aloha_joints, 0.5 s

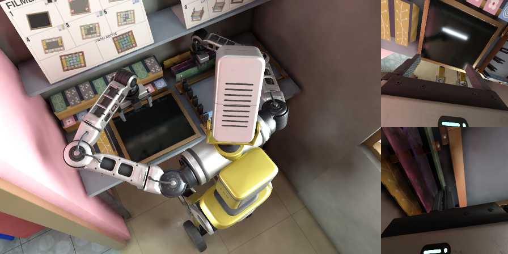R joints 74 34 -72 64 -106 92 -56, 564 -253 872, 0 0 -100, -99 11 0, 3. L joints 110 44 -91 108 108 -98 64, 403 167 1053, 0 0 -100, 0 -100 0, 110. Torso joints 385. Base. Camera -214 311 2049, 39 -25 -89, -56 -83 -1
[1.923, 0.773, -1.592, 1.879, 1.881, -1.707, 1.126, 1.00, 1.295, 0.590, -1.256, 1.120, -1.845, 1.606, -0.974, 0.03, 0.385, 0.000, 0.000, 0.000]

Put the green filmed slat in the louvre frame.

[1.923, 0.774, -1.592, 1.879, 1.881, -1.707, 1.126, 1.00, 1.304, 0.711, -1.238, 1.385, -1.904, 1.566, -0.841, 0.00, 0.385, 0.000, 0.000, 0.000]
